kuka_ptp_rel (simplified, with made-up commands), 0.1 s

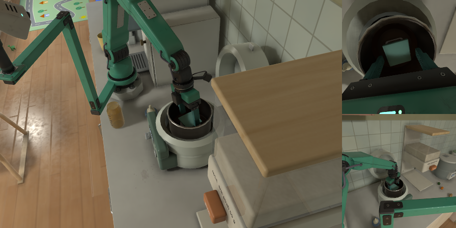R joints 37 16 105 48 -82, 374 -282 168, 14 -11 -98, 69 -70 18, 81. Camera 521 -970 909, -21 66 -72, 97 23 -6

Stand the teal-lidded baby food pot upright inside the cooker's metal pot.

PTP_REL {A1 0.27, A2 -3.30, A3 1.39, A4 -0.97, A5 -0.03}
